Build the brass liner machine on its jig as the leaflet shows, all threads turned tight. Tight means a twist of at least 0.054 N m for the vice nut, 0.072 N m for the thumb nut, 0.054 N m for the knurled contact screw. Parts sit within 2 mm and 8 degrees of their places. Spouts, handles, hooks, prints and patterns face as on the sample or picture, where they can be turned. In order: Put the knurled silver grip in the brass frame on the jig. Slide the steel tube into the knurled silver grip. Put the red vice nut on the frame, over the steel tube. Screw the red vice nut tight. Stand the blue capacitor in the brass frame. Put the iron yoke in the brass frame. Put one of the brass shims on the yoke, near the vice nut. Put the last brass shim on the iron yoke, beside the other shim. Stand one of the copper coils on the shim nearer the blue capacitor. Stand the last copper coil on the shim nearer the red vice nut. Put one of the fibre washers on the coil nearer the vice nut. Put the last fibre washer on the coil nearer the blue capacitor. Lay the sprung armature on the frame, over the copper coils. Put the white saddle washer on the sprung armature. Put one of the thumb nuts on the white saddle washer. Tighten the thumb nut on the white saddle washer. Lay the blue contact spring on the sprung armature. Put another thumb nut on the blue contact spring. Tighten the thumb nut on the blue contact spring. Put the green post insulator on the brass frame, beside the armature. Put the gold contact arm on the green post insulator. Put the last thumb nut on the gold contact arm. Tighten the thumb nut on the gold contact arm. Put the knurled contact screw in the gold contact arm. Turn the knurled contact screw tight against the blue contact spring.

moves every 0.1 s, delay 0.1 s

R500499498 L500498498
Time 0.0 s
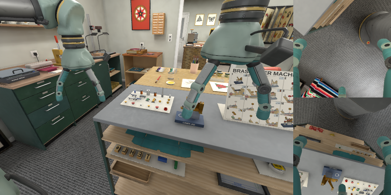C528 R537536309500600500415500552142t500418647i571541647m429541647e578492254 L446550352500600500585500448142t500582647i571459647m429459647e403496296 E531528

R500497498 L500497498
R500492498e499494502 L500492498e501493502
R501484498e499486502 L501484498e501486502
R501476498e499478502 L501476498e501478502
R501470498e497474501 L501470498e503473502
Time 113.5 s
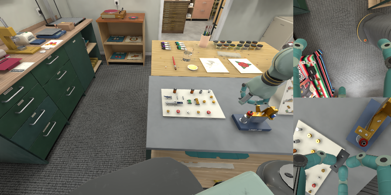C545 R615606346505597523497523403015t500479633i513509630m492507630e638546270 L370544271500600500595500530142t500582647i571459647m429459647e384490202 E482545

R556494465506500498500
R553502471506500498500
R539517486
R523531501
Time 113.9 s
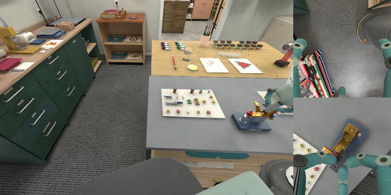C545 R636606335507595531498531405015t500479633i513509630m492507630e639540248 L370544271500600500595500530142t500582647i571459647m429459647e384490203 E482545

R509533511501500500500e502514514
R503526512e502514512
R501513506e501508507
R500505501
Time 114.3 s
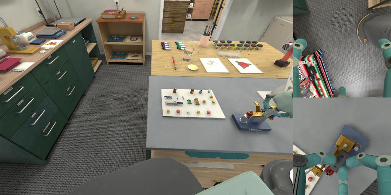C545 R638616338507595531498531405015t500479633i513509630m492507630e640544251 L370544271500600500595500530142t500582647i571459647m429459647e383490202 E482545

hold
hold
hold
hold
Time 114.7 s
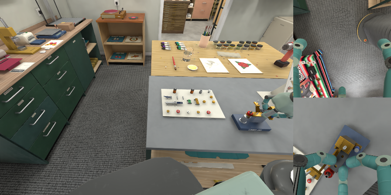C545 R638617339507595532498532405015t500479633i513509630m492507630e640544252 L370544271500600500595500530142t500582647i571459647m429459647e383490202 E482545

hold
R499498499
R498498499
hold
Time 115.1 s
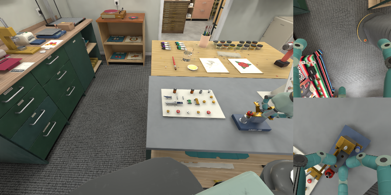C545 R638617339507595531498532405015t500479633i513509630m492507630e640544252 L370544271500600500595500530142t500582647i571459647m429459647e383490202 E482545

hold
hold
hold
R500500499502500499500
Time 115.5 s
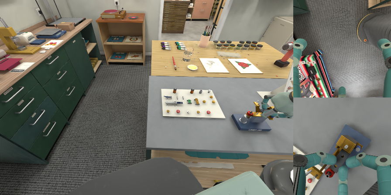C545 R638617339507595531498532405015t500479633i513509630m492507630e640544252 L370544271500600500595500530142t500582647i571459647m429459647e383490202 E482545

R498502499506500498500
R497504499509500497500
R496504500511500497500
R496505500511501497500
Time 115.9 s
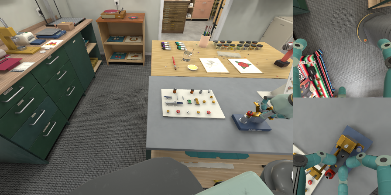C545 R637618339509592538499538408015t500479633i513509630m493507630e640545250 L370544271500600500595500530142t500582647i571459647m429459647e383490202 E482545

R497505500508501498500
R498505499505500499500
R499503499
hold
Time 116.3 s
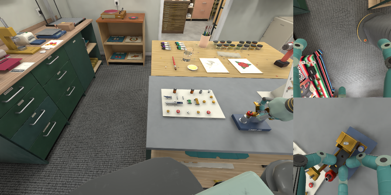C545 R637620340512588546499546411015t500479633i513509630m493507630e640546247 L370544271500600500595500530142t500582647i571459647m429459647e383490202 E482545

R500499499
hold
hold
R499498499
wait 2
Rt500504498
Rt500502499i500499500m500499500
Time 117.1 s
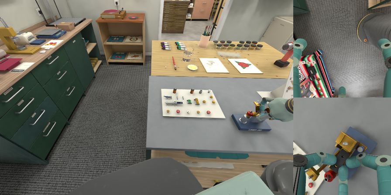C545 R637620340511588546499546411015t500480633i513509630m493507630e640546247 L370544271500600500595500530142t500582647i571459647m429459647e383490202 E482545

Rt500499500i501500500m499500500
Rt500498500i502501500m498501500
Rt500497500i503502500m497502500
Rt500496500i503502500m497502500
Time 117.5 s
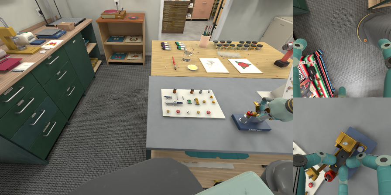C545 R637620340511588546499546411016t500479633i514509630m492507630e640546247 L370544271500600500595500530142t500582647i571459647m429459647e383490202 E482545

Ri501501500
Rt500497500
hold
R500494499
R499487498
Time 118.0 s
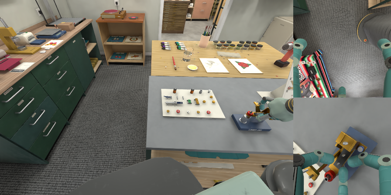C545 R637620340511588546499546411023t500475633i516511630m489509630e640546247 L370544271500600500595500530142t500582647i571459647m429459647e383490202 E482545

R500481497m498501500
R499480496t500502500i501500501m494502501
R500484496t500503500i502500502m493502502
hold
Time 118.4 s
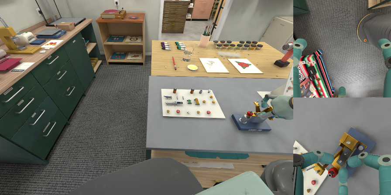C545 R637615339511588546499546411025t500475633i516511630m487510630e640544245 L370544271500600500595500530142t500582647i571459647m429459647e383490202 E482545

Rt500502500i502500502
Rm498500501
hold
Rt500502500m500500501
R500492499t500506500i496497500m504498500
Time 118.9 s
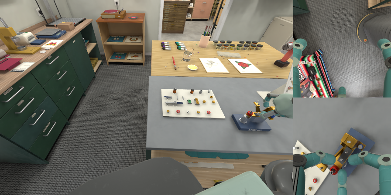C545 R637613339511588546499546411027t500478633i518511632m481511632e640543244 L370544271500600500595500530142t500582647i571459647m429459647e383490202 E482545

R499481499
R489474501499503501500t500501500i498499500m502499500
R472474504497507504500t500501498i497499498m503498498e500494513
R453483508495511507500t500499500i499500500m500499500e500496529
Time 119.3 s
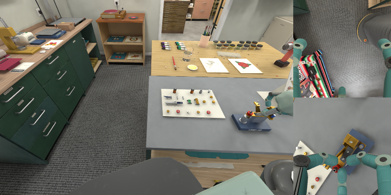C545 R636609339512588546499546411019t500483633i515509632m485509633e639542244 L370544271500600500595500530142t500582647i571459647m429459647e383490202 E482545

R440494511494514508500t500502499i497498499m503498499e500502541
R434504512493516509500t500503499i496498498m504498498e499507550
R432508513493517509500i496498498e496515558
R432508513493518509500t500500501i499500500m501500500e493522562
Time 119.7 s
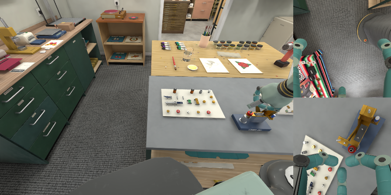C545 R618606343510592538482540410014t500484632i513507631m487507631e640541256 L370544271500600500595500530142t500582647i571459647m429459647e384490203 E482545

R432508512493518508500i503501502m498501502
R432508512493518508500
R432510512493518507500
R433513512493518507500
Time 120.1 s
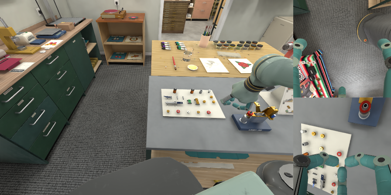C545 R594609347508596528459529413014t500484632i513507632m487507632e637550278 L370544271500600500595500530142t500582647i571459647m429459647e384490202 E482545

R434516512493518506500
R435518512493519506500
R435519512493519505500e455528558
R435521512492519505500
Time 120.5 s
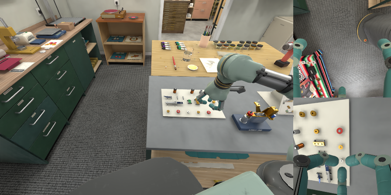C545 R569616352505598517437517424016t500484632i514508632m487508632e622567305 L370544271500600500595500530142t500582647i571459647m429459647e384490202 E482545

R435520512492518504500
R436521512492518504500
R437520511493518504500
R444522510494517503500
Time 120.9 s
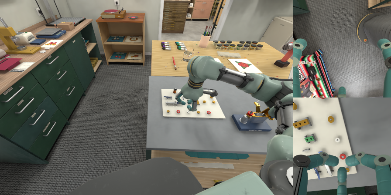C545 R546624356503600507422506438016t500484632i514508632m487508632e604573321 L370544271500600500595500530142t500582647i571459647m429459647e384490201 E482545

R454523508495514502500
R470523505496509501500
R486521502
R496516500
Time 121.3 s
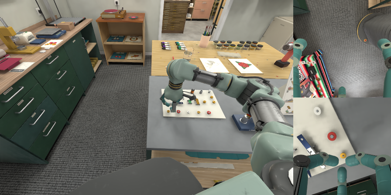C545 R532631359501600500413501450016t500484632i514508632m487508632e594577327 L370544271500600500595500530142t500582647i571459647m429459647e384490201 E482545

hold
R501502499
hold
hold
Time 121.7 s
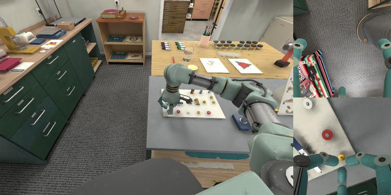C545 R530635359501600500413501451016t500484632i514508632m487508632e592580327 L370544270500600500595500530142t500582647i571459647m429459647e384490201 E482545

hold
hold
R502499499
hold
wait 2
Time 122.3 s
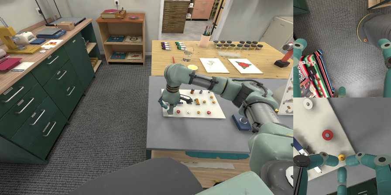C545 R531635359501600500413501451016t500484632i514508632m487508632e593580327 L370544271500600500595500530142t500582647i571459647m429459647e384490201 E482545

hold
R501501499
R501504499501500501500
R501506499
R501506499
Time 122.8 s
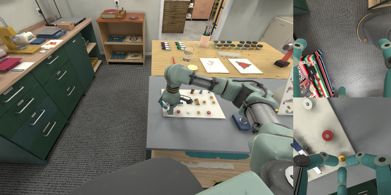C545 R531637359500600500413500451016t500484632i514508632m487508632e593581326 L370544271500600500595500530142t500582647i571459647m429459647e384490201 E482545

R501505500
R501506500
R500506499
R500505499
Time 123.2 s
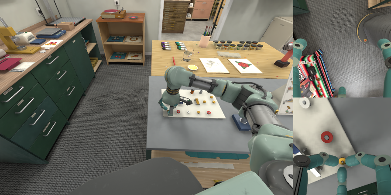C545 R531639359500600501413500451016t500484632i514508632m487508632e593582326 L370544271500600500595500530142t500582647i571459647m429459647e384490201 E482545

hold
R501500499
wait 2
Rt500501500
Rt500505500i496498500m504498500
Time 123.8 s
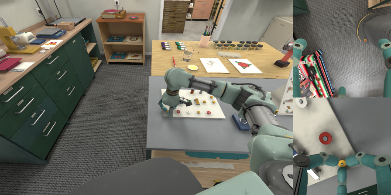C545 R531640359500600501413500451015t500484632i514508632m487508632e593583326 L370544271500600500595500530142t500582647i571459647m429459647e384490201 E482545

hold
Rt500505500i496498500m504498500
Rt500500499i499500499m501499499
Rt500502498i496498497m504498497
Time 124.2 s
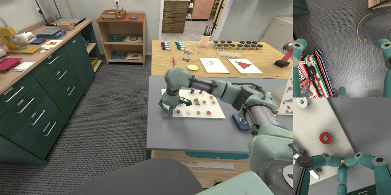C545 R531640359500600501413500451010t500488633i512506633m489507633e593583326 L370544271500600500595500530142t500582647i571459647m429459647e384490201 E482545

Rm505497496
hold
hold
R501489499
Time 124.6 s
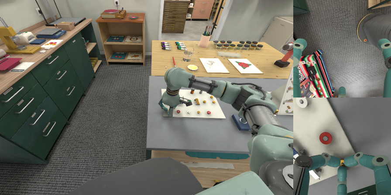C545 R531640359500600501413500451010t500488632i512506632m489507632e593583326 L370544271500600500595500530142t500582647i571459647m429459647e384490201 E482545

R503478498
R514466495t500503498
R528464490501500499500
R544468485502501498500
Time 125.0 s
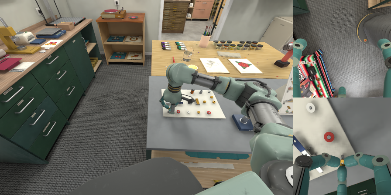C545 R533633358500600501413500451010t500488632i512506632m489507632e595579326 L370544271500600500595500530142t500582647i571459647m429459647e384490201 E482545

R553475482502501497500
R559480481502501497500
R560482481502500497500
R559482481502500497500
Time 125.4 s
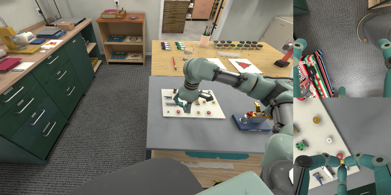C545 R551624353503600504412505452010t500488632i512506632m489507632e609571318 L370544271500600500595500530142t500582647i571459647m429459647e384490201 E482545

R559482480502500497500
R559482480502501497500
R559482480502501497500
R559484480502501497500
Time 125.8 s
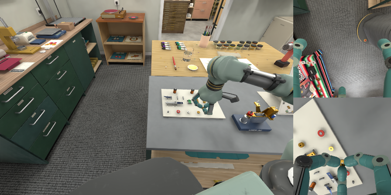C545 R574617345507600507412509453010t500488632i512506632m489507632e626562299 L370544271500600500595500530142t500582647i571459647m429459647e384490201 E482545

R559485480502501497500
R560488480502501496500
R560490480502500496500
R561492480503500496500
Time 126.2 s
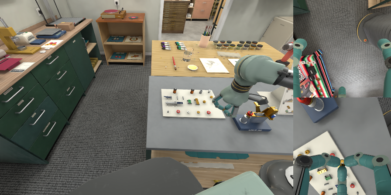C545 R595613339511599509412514454010t500488632i512506632m489507632e635553281 L370544271500600500595500530142t500582647i571459647m429459647e384490202 E482545

R561492480503501497500
R561492480503501497500
R560492480503501497500
R560492480503500497500e504487455
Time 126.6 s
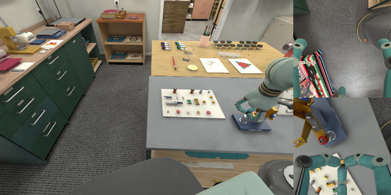C545 R613611333514598512413518455010t500488632i512506632m489507632e639546267 L370544271500600500595500530142t500582647i571459647m429459647e384490202 E482545

R558493481503500497500i495499497m504497497e502492460
R550501491e502500473
R537510503502501498500
R517518518
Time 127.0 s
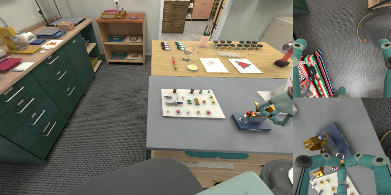C545 R633610328517597515413522456010t500488632i511506632m489506632e640543253 L370544271500600500595500530142t500582647i571459647m429459647e384490203 E482545

R500521527
R493517528500500499500
R495511522
R498504512
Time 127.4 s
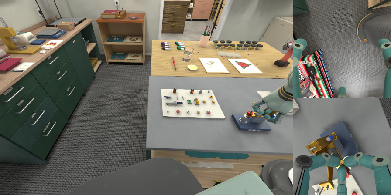C545 R634617337518597515413523456010t500488632i511506632m489506632e640546259 L370544271500600500595500530142t500582647i571459647m429459647e383490202 E482545

hold
hold
hold
hold
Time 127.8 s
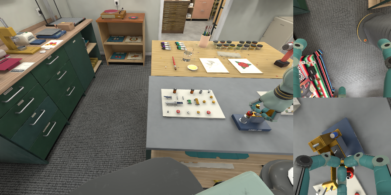C545 R634618339518597515413523456010t500488632i511506632m489506632e639547263 L370544271500600500595500530142t500582647i571459647m429459647e383490202 E482545

hold
hold
R499498499
hold
hold
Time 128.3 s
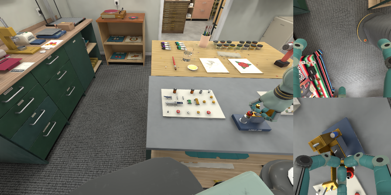C545 R634618339518597515413523456010t500488632i511506632m489506632e640547263 L370544271500600500595500530142t500582647i571459647m429459647e383490202 E482545

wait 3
R499500501
R499502503
R499503504500499500500
R500504503
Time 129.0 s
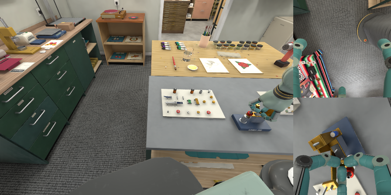C545 R634619340518597515413523456010t500488632i511506632m489506632e639548264 L370544271500600500595500530142t500582647i571459647m429459647e383490202 E482545

R500504502
R500505501
hold
hold
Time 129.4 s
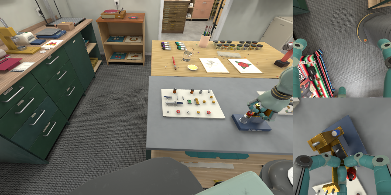C545 R634620341518597515413523456010t500488632i511506632m489506632e639548265 L370544271500600500595500530142t500582647i571459647m429459647e383490202 E482545

hold
hold
Rt500501499i498500499m502499499
Rt500501500i499500500m501500500
Rt500498500i501501500m499501500
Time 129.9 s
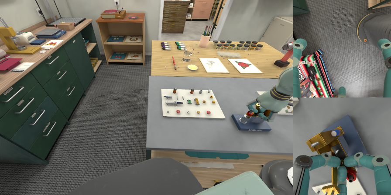C545 R634621341518597515414523456010t500488632i511506632m489506632e639548265 L370544271500600500595500530142t500582647i571459647m429459647e383490202 E482545

Ri502501500m498501500
hold
Ri501500500m499500500
R499495496
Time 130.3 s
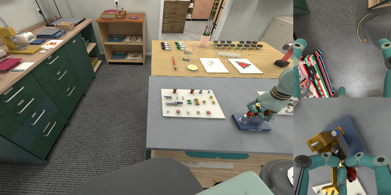C545 R634621341518597515413523456013t500486632i513507632m487507633e639548265 L370544271500600500595500530142t500582647i571459647m429459647e384490202 E482545

R498489491
R497484486t500499500
R494484484
R494487486
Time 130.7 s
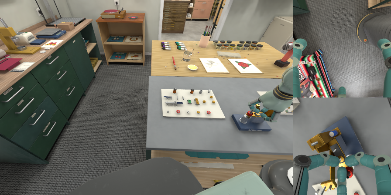C545 R633618338518597516414523456014t500485632i513507632m487507633e639547263 L370544271500600500595500530142t500582647i571459647m429459647e383490202 E482545

Ri500501500
hold
hold
hold
